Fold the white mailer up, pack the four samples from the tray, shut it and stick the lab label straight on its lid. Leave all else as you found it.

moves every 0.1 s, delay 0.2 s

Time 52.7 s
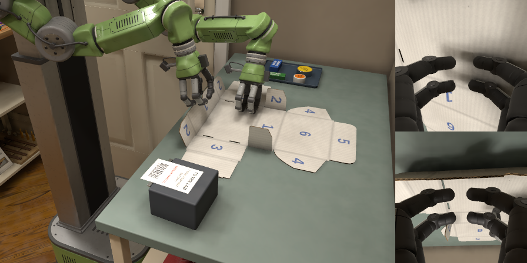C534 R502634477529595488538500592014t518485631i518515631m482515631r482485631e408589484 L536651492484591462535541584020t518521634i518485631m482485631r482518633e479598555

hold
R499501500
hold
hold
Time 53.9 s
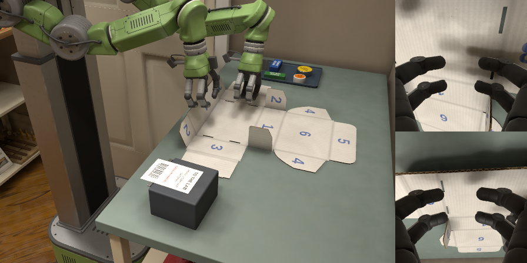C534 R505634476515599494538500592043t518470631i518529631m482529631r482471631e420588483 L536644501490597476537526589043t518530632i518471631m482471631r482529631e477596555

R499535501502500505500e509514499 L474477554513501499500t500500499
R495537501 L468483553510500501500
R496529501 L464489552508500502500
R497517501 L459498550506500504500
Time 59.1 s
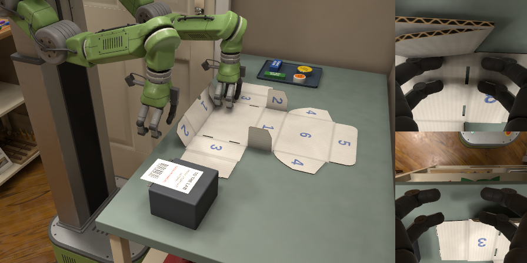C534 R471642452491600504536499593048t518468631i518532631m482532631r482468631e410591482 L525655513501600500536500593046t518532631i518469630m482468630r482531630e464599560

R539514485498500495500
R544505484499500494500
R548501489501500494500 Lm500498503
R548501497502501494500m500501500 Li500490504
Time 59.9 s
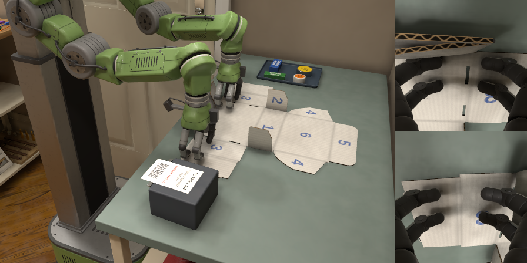C534 R501652447503600506536493593048t518468631i518532631m482532631r482468631e428598474 L525655513501600499536500593047t519532631i518469630m482468631r482531631e464599560

R504501540496501502500 Lr500505503
R498501530494500504500i500501500 L497514502t500501502
R498501516496500503500 L497504502r500506503
R500501506 L498493502
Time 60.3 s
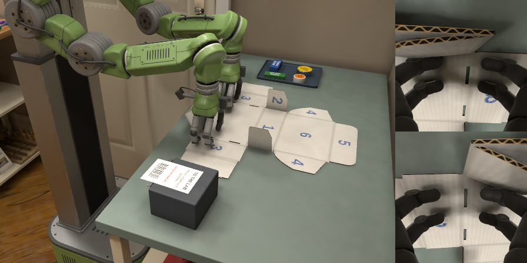C534 R506653464502600503537497593048t518468631i518531631m482532630r482468631e430597478 L525655513501600499536500593046t518531631i518469630m482468631r482531631e464599560

Ri500501500 L498492501i500489503m500497501
Lt500500499i500494501m500500499r500500499
L497498502t500500498i500499499m500501498r500496498
Li500502498m500502498
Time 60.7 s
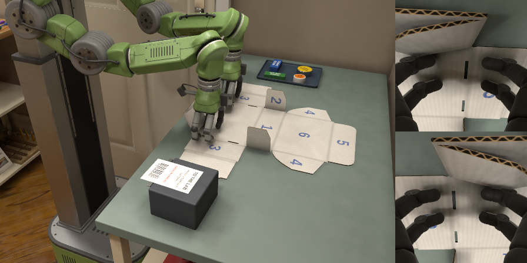C534 R506653466500600500536500593048t518468631i518532631m482532630r482468631e430597480 L524653513500600500536500593057t518533633i518459635m482466633r482537633e464598560

Lt501500500i500504498
Lt500500501i500505498r500498499
Lt500500501i500506498
R499500500 Li500506498
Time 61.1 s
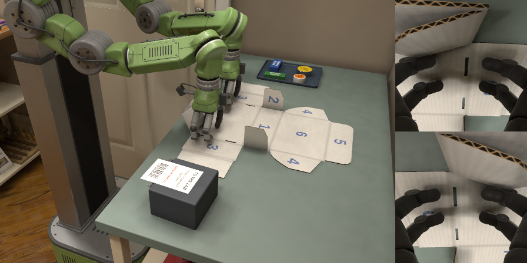C534 R506653466500600500536499593049t518468631i518532631m482532630r482468631e430597480 L524652514500600500536500593055t518532631i518461633m482468631r482533631e463598561

hold
Lt500500499i500504499
Re501495500 Le500495500
R507499497i500500499 L507499498t500496499i500506500m500505500r500495500
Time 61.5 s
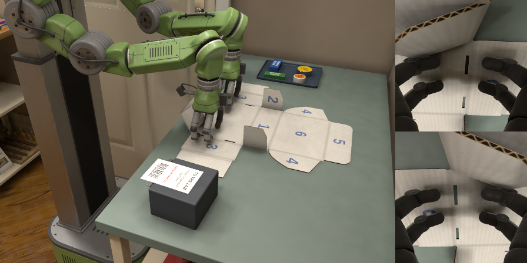C534 R506653466500600501536499593049t518468631i518532631m482532630r482468631e430597480 L524652514500600500536500593049t518533632i518467631m482468631r482532631e463598561

R519498492 L520498496500501499500
R531497495500501500500 L533496493499501497500t500496500i500505500m500505500r500495500
R540494504i500500501 L544490489498501493500t500495500i500504500m500505500r500495500
R533496522499501500500i500500501 L549488487496501490500t500497499i500503499m500503499r500497499
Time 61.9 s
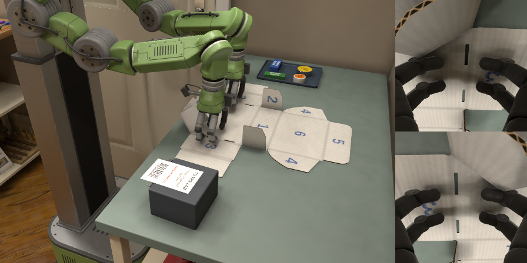C534 R510653464500600501537499593049t518468631i518532630m482532630r482468631e433595479 L529652512500600500537500593041t518529631i518472630m482472631r482528631e466596559

R514499541 L549487486495500487500t500493497i500509496m500509496r500491496
R495503547 L547488486495500486500t501500500i500501500m500501500r500499500
R484504538 L546489484495500486500t500498499i500506498m500506498r500494498
R485508523 L543492484496500488500t500501502i500497502m500497502r500503502
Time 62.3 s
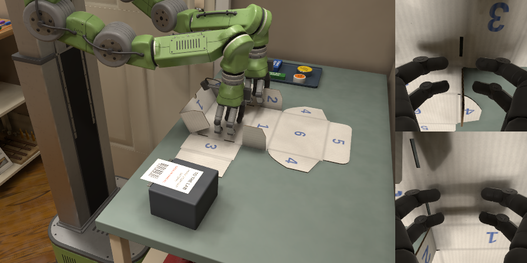C534 R521652475499600500538501593049t518468631i518532631m482532630r482468631e445591480 L550648506514599494537500593029t518523629i518479628m482478629r482522629e476594553

R492511509 L537495486497500491500
R498513501 L525497490498500494500
R500513499501500500500 L511499495i500498501
R498515499
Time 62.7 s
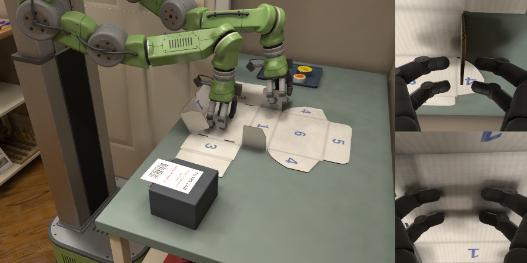C534 R517655483500600499538500593048t518468630i518532630m482532630r482468630e440593484 L566645500527596489537500593030t518524631i518477630m482477630r482523630e485591549

hold
Rt500500502r500499502
Ri500501503m500501502
Rt500500503r500499503
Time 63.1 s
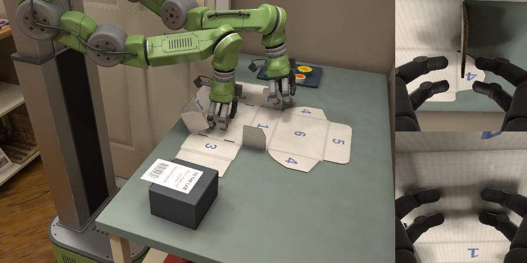C534 R518655483501600500538500593048t518468629i518531629m482532629r482468629e440594483 L567644499529595489537500593032t518524631i518476630m482476631r482524630e486591548

hold
Ri500502504m500501503r500499504
L503501499
Rt500500504
hold
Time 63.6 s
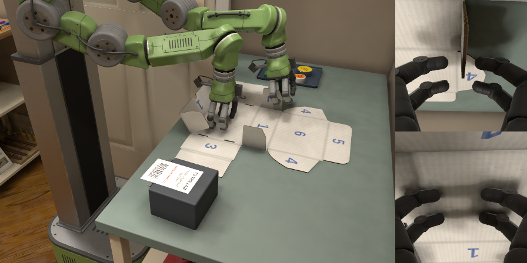C534 R518655483501600500538500593048t518468630i518531629m482532630r482468630e441593483 L568644499529595489537500593032t518524631i518476630m482476631r482524630e486591548

Rr500498503
Rt500500503m500501502
Ri500503503r500497503
L499502500
Ri500503504m500502502 L498503501500501500500
L498503501
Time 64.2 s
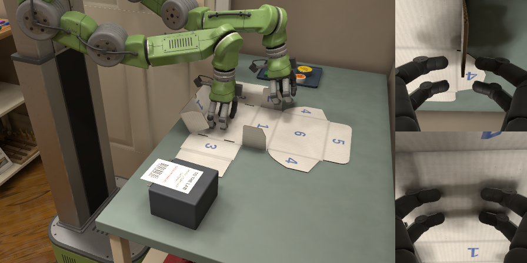C534 R518655483501600500537500593047t519468630i518532630m482532630r482469630e441593483 L568645499529595489537500593032t518524631i518476630m482476631r482524630e486591548

hold
Rr500496503
Rm500502502
Ri500504504
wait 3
Rr500495503
Rt499499503i500505503m500503502
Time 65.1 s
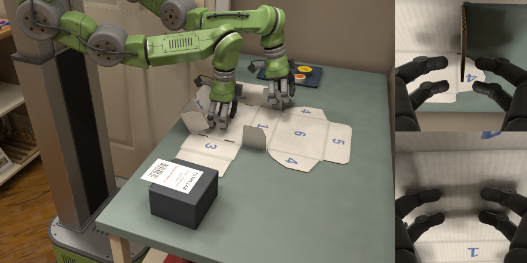C534 R518655483501600500538500593047t518468631i518531630m482532631r482469630e441593483 L567645499529595488538500592032t518524631i518476630m482476631r482524630e485591548

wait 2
Lt500494500i500505500m500505500r500495500
hold
Ri500506503r500494503 Li500505500m500505500r500495500
Rt500499502 Lt500497500i500505500m500505500r500495500
Li500505500m500505500r500495500
Lt500498500i500505500m500505500r500495500
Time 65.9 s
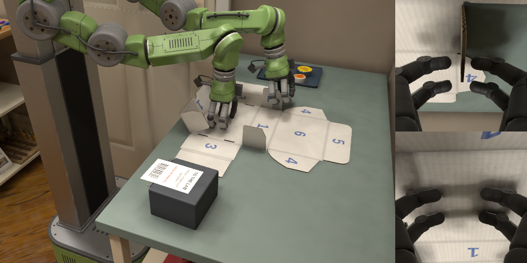C534 R518655483501600500538500593047t518469631i518531630m482532631r482469630e441593483 L567645499529595488538500592022t518518631i518481630m482480631r482520630e485591548

Rt501499502m500504501 Lt500497500i500505500m500505500r500495500
Rr500493503 Lt500496500i500505500m500505500r500495500
Ri500507503 Lt500496499i500505500m500505500r500495500
Ri500506504 Lt500496499i500505500m500505500r500495500
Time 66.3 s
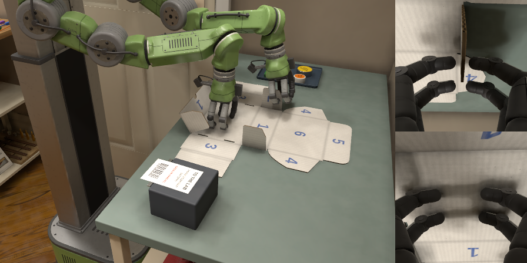C534 R518655483501600500537500593047t518469630i518531630m482532631r482469630e441593483 L567645499529595488538500592014t518516631i518486630m482486631r482514630e485591548

Lt500496500i500505500m500505500r500495500
Rm500503502 Lt500496500i500505500m500505500r500495500
Rt500500502 Lt500496500i500504500m500504500r500496500
Lt500499499i500503498m500503498r500497498
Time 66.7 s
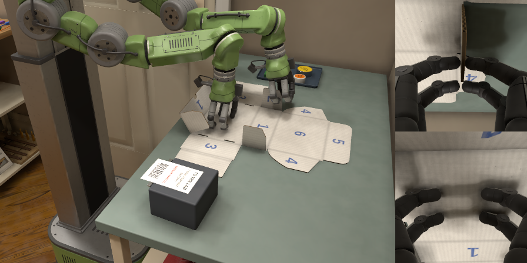C534 R518655483501600500537500593047t519469630i518532630m482532630r482468630e441593483 L567645499529595488538500592003t518511630i518492631m482492631r482508631e485591548

Ri500507504r500494504 Lt500495496i500510493m500510493r500490493
Rt499500502 Lt500490492i500517487m500516487r500484487
Rr500493504 Lt500488491i500518486m500518486r500482486
Lt500488492i500519487m500519487r500481487
hold
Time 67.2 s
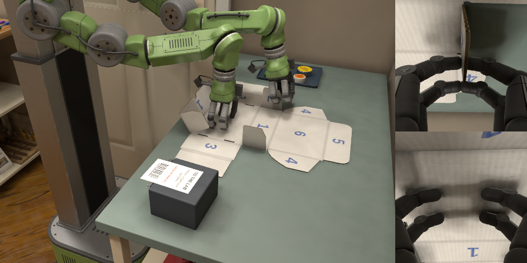C534 R518655483501600500537500593047t519469630i518532630m482532630r482468630e441593483 L567645499529595488538500592000t518509630i518494630m482494630r482506630e485591548

hold
Rm500502502 L502501500
Rt500500502 L501500500
L497495502500500499500
Ri500507505 L492490504499500497500
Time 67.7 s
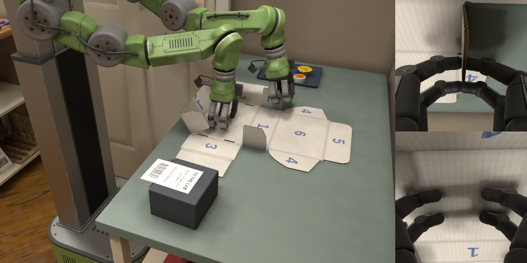C534 R518655483501600500537500593047t518469630i518532630m482532631r482468630e441593483 L567645499529595488538500593000t518508630i518494630m482495630r482505629e485591548

Rt501500502 L487488506499500497500
L484488507499500497500
L483490508499500497500
L481492508499500497500
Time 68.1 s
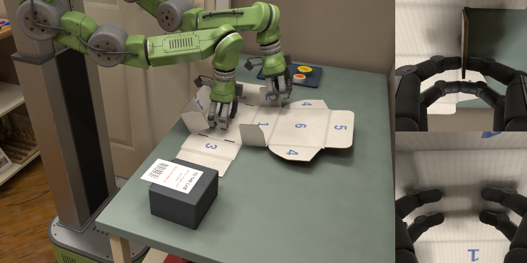C534 R518655483501600500537500593047t518469630i518532630m482532631r482468630e441593483 L564642500532594487538500593000t518508630i518494631m482495630r482505629e481593551

Rr500493505 L480495508500500497500i500519485
Rt500499502 L480497508500500497500
L480501509499500497500
L480503509499500497500
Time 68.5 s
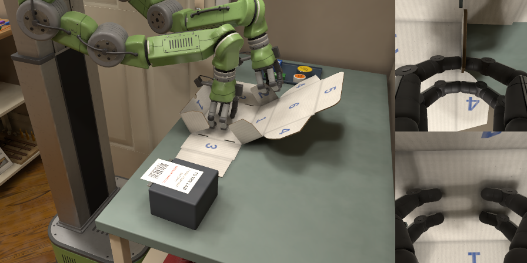C534 R518655483501600500537499593047t519470630i518532630m482532631r482468630e441593483 L557638503537592485538500593000t518508630i518494631m482495630r482505629e473597556

Ri500508504r500492504 L480506508499500497500
L481509508500500497500
Rt499499501m500502501 L483511508500500497500
R497514500t499499502 L485512507500500498500
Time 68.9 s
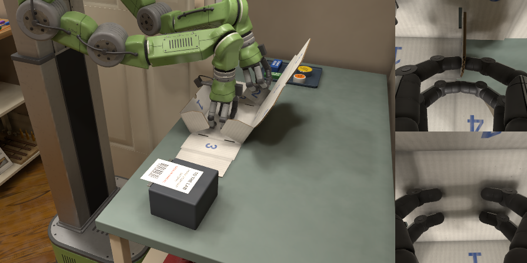C534 R518655483501600500537500593046t519470631i518532631m482532631r482468631e441593483 L550638506542589482538500593000t518508630i518494631m482495630r482505629e464600561

R495503502 L488511505499500498500
R492489504t500498502 L491511504
R493475502500501501500m500499500 L494511504
R497465498t500499499i500499499r500501499
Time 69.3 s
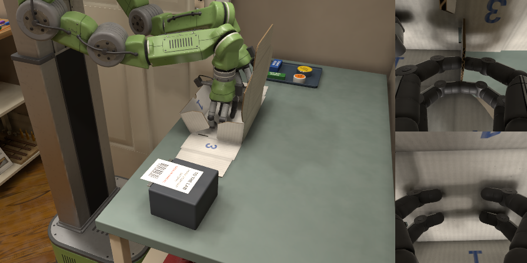C534 R518655483501600500537500593048t518469632i518533632m482533631r482467631e440593484 L545640509546587481538500592000t518508630i518494631m482495629r482505629e456603566

R498475497t500500498i500494497m500498499r500506497 L496510503
R499490499i500493497r500507497
Rt501500500i500495498
Rr500502499
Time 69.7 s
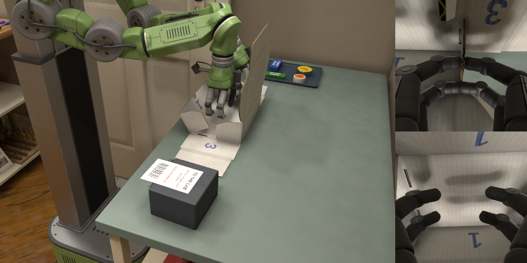C534 R516644483501600500538500593053t518468632i518537633m482533631r482463633e439590484 L544640509547586480538501592000t518508630i518494631m482495629r482505628e455603567

Rt500500501i500499499
hold
R500500500t500500499
Rt500500499
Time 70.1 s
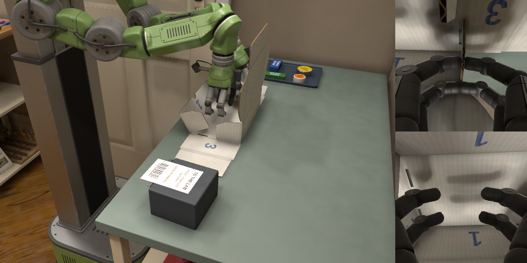C534 R516644483500600500538500592048t519468632i518532631m482532631r482468631e439589484 L544641509547586480538501592000t518508630i518494631m482495629r482505628e454603568

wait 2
R499489498t500504500i500495500m500495500r500505500 L496511503
R498478493 L495512503
R495472482t500504500i500495500m500495500 L494512504501500501500
R491475470i500499500m500499500r500501500 L494513504i500520484m500518489r500482489
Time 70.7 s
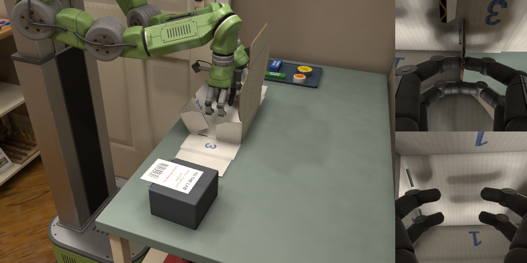C534 R516643483500600500538500593047t518469631i518531631m482531631r482468631e439589483 L544641509547586480538501592000t518508630i518494631m482495628r482505628e454603568

R489484461t500504499i500496499m500495498r500505498e495499489 L493513504e498501502
R489498458t500502500i500498500m500498500r500503500 L493514504502499502500t500488491i500519485
R491518465t500502499i500496499m500496499r500504499e497504493 Le498506501
R494533477t500505498i500491497m500491497r500508497
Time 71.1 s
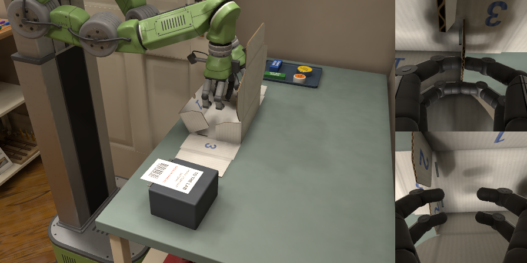C534 R513633472500600500538499592038t518473631i518527630m482527631r482473631e437586480 L543641509549585479538501592000t518508630i518494631m482495628r482505628e453603569

R497537490t500499500i500499500m500499500r500501500
R499530497t500499501i500502501m500503501r500498501
R500517501m500505502
R500506501
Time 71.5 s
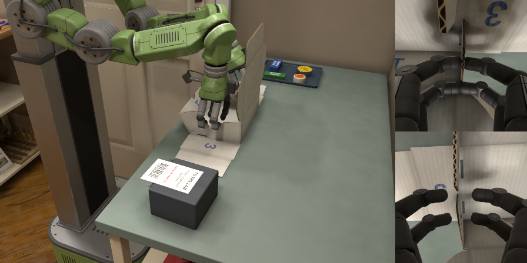C534 R510643462500600501538499592027t518477629i518520629m482520629r482479629e435589477 L542641509549585480537500593000t518508630i518494631m482495628r482505628e453605569

hold
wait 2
R500500501
hold
hold
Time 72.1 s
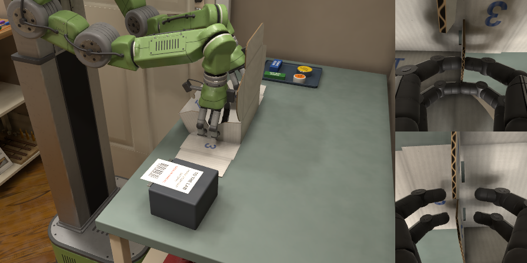C534 R510648462500600500538500592034t518475631i518524630m482525630r482475630e435591478 L542641509549585480537500593000t518508630i518494631m482495628r482505628e453605569

R500499501
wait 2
Rt500505500i500498500m500497500r500503500
Rt500507500i500495500m500495500r500505500
hold
Ri500495500m500495500r500505500
Ri500495500m500495500r500505500
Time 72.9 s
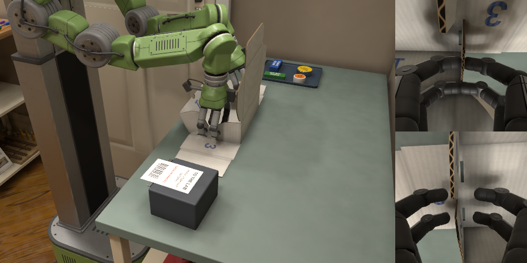C534 R510648462500600500538500592029t518478631i518523630m482523630r482477630e435591478 L542641509549585480537500593000t518508630i518494631m482495628r482505628e453605569

Rt500501500i500495500m500495500r500505500
Rt500502500i500495500m500495500r500505500
Rt500503500i500495500m500495500r500505500
Rt500504500i500495500m500495500r500505500
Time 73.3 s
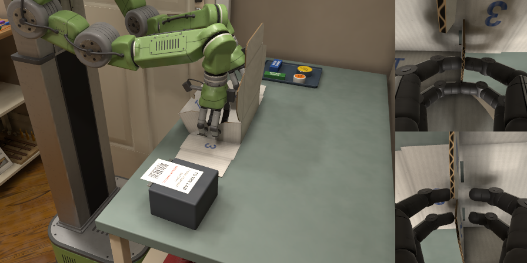C534 R510648462500600500538500592019t518482631i518517630m482517630r482483630e435591478 L542641509549585480537500593000t518508630i518494631m482495628r482505628e453605569

Rt500504500i500495500m500495500r500502500
Rt500504500i500495500m500495500r500499500
Rt500504500i500495500m500495500
Rt500504500i500495500m500495500
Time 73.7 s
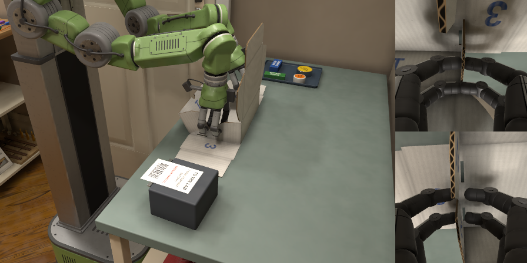C534 R510648462500600500538500592010t518486631i518511630m482511630r482487631e435591478 L542641509549585480537500593000t518508630i518494631m482495628r482506628e453605569

Rt500504500i500496500m500496500
Rt500502500i500497500
Rt500504497i500493496m500494496r500508496
Rt500508493i500486490m500488491r500515491
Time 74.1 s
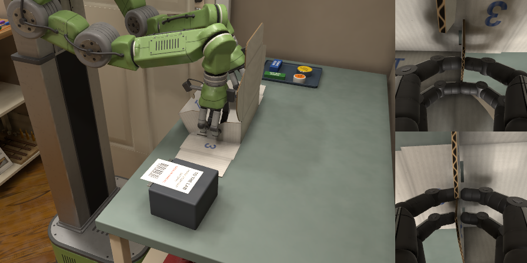C534 R510648462500600500538500592001t518490631i518506631m482506631r482486631e435591478 L542641510549585480537500593000t518508630i518494631m482495628r482506628e453605569

Rt500512490i500481485m500483486r500520487
Rt500511492i500483487m500485488r500518489
hold
Rm500484488
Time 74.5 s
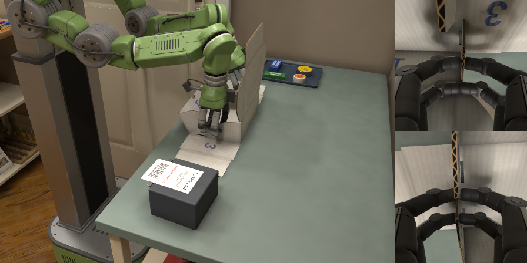C534 R510648462500600500538500593000t518491630i518505629m482503629r482488630e435591478 L542641510549585480537500593000t518508630i518494631m482495628r482506628e453605569

R500499500500500500500
hold
R500500500
R501505500
R502510500
R503516499
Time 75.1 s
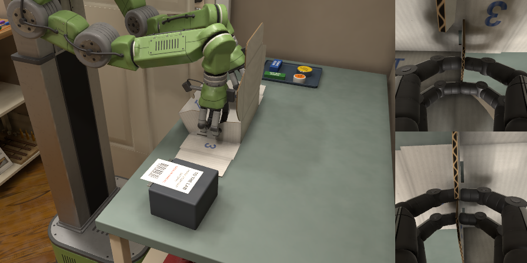C534 R510648462500600500537500593000t518492629i518505629m482503629r482488630e435591478 L542641510549585480537500593000t518508630i518494631m482495628r482505628e453605569

R504522499
R503524499
R500523499
R498522500
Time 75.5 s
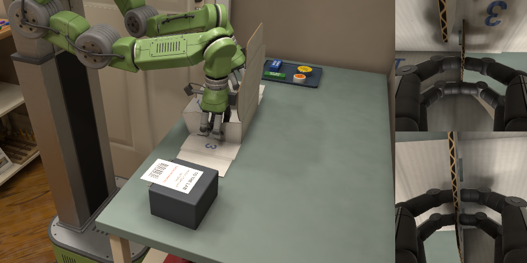C534 R512651461501600499537500593000t518492629i518504628m482504627r482488629e436592477 L542641510549585480537501593000t518508630i518494631m482495628r482506628e453604569

R497522500
R496519501
hold
Rm500484491
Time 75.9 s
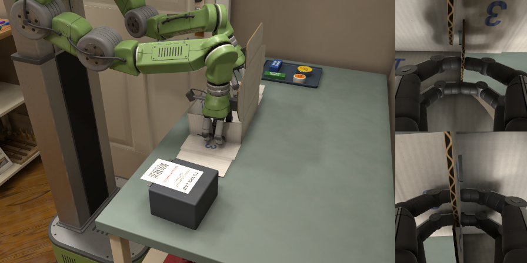C534 R513655461502600499537500593000t518492629i518504628m482504627r482488628e437594477 L542641510549585480537501593000t518508630i518494631m482495628r482506628e453605569

hold
L501501500500500500500
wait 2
R495511500
hold
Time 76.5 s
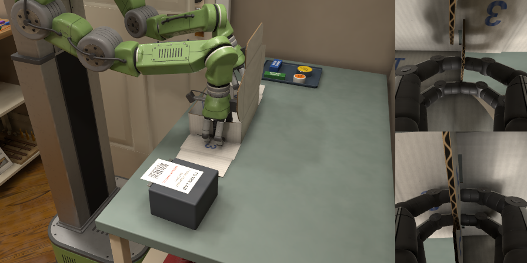C534 R513655461501600499537500593000t518492628i518504628m482504627r482488628e436594477 L542641510550584479537501593000t518508630i518494631m482495628r482505628e452605569

L500500500500500500500
hold
Lm500517489r500483489
Lm500517488
Lt500491494i500515490m500512492r500488492
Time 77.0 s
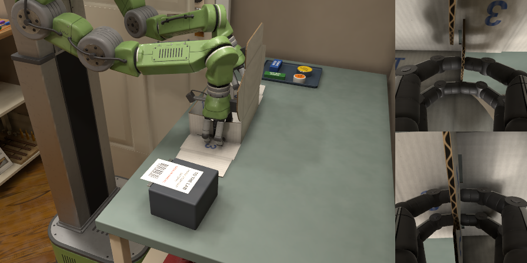C534 R513655461501600500537500593000t518492629i518504628m482504627r482488628e436594477 L542641510550584479537501593000t518508630i518494631m482495629r482505628e452605569

Lt500497498i500506497m500503498r500497498
Lt500501500i500499500m500497500r500503500
Lt500501500m500495500r500504500
Lt500502499i500498499m500495500r500505500
Lt500503499i500498499
Lt500506500i500493500m500494501r500506501
Lt500511502i500487500m500489502r500511502
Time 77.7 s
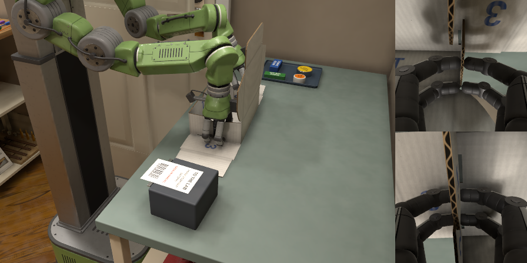C534 R513655461501600499537500593000t518492629i518504628m482504627r482488628e436594477 L542641510550584479537501593002t518510630i518492631m482490629r482510628e452605569

Lt500514502i500484500m500485502r500515502
Lt500516500i500482500m500482501r500518501
Lt500512500i500487500r500514501
hold
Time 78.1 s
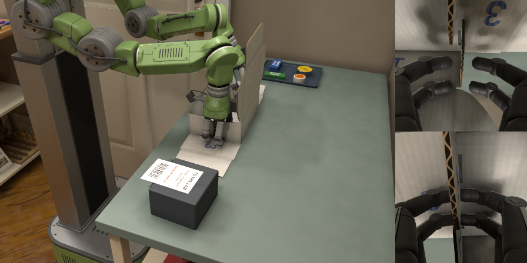C534 R513655461501600499537500593000t518492629i518504628m482504627r482488628e436594477 L542641510550584479537501593028t518523632i518479631m482478631r482522630e452605569

hold
Lr500501500
L499499499501500502500t500500499i500499500
R495510500499500498500 L496495502504499507500
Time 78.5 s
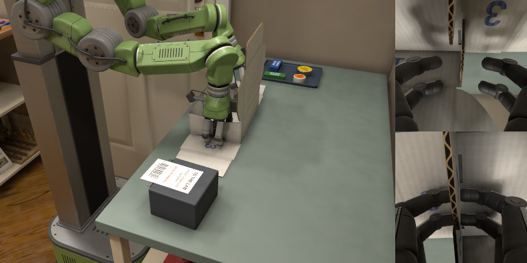C534 R513655461501600499537500593000t518492629i518504628m482504627r482488628e436594477 L542641510550584479537501593048t518533632i518469631m482468631r482532631e452605569

R495510500498500494500 L493489506504499511500
R495509500497500491500 L492480514504499514500
R495508500497500491500 L494475522502499516500
R495508500497500491500 L498479531500500517500
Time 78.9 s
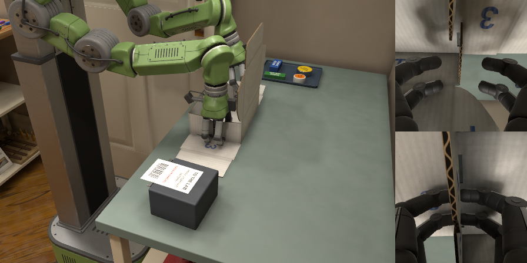C534 R513655461507600497537500593000t519492628i518504627m482504628r482489629e434595478 L540638512541590483536501593048t518532631i518468631m482468631r482532631e455603567

R495508500497500490500 L501488538498501518500
R494508500496499490500 L502495542497501518500
R494508500496499490500 L503500542496501518500
L505511541495502517500
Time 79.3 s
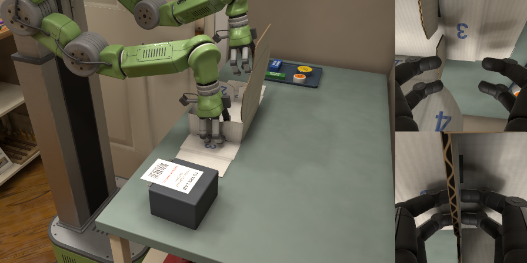C534 R513655461520598493536500593000t519492627i518504627m482505630r482490629e426598480 L539631525519597483536510593048t518532631i518468631m482468631r482532631e461596566

R495509500499500497500 L506522539494502515500
L506528532493502512500
L505526524494501509500
L503516513
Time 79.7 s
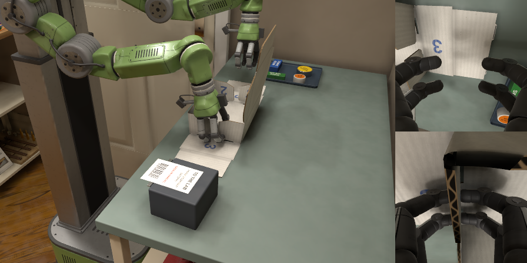C534 R513654461527596490535500594000t519492627i518505627m482504630r482490629e421600481 L542637541495597475534525591048t518532631i518468631m482468631r482532631e469591570

L500506504499500501500
hold
L499499499
L500500499
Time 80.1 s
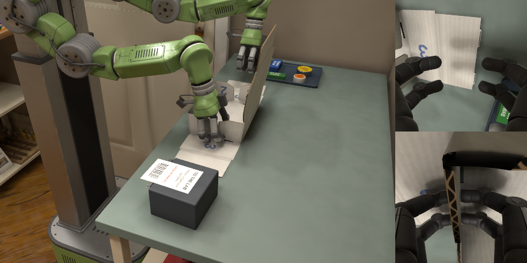C534 R513654461527596490535500594000t519492627i518505627m482504630r482490629e420600481 L543643546489595471533531589048t518532631i518468631m482468631r482532631e474592572

R495509500499500497500 L499507498
R494509500498501494500 L498514497500501500500
R494509500498501493500 L499518497
R494509500497500493500 L500518497
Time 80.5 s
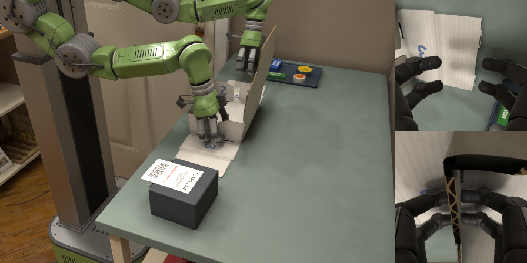C534 R513654461529595489535500594000t519492627i518505626m482504630r482490629e420600481 L543645546489595471533531589048t518532631i518468631m482468631r482532631e473593572

R494509500497500493500 L499517497
R494509500497501493500i500484492m500483486r500516489 L498514496
R494509500 L497508493
L496503490
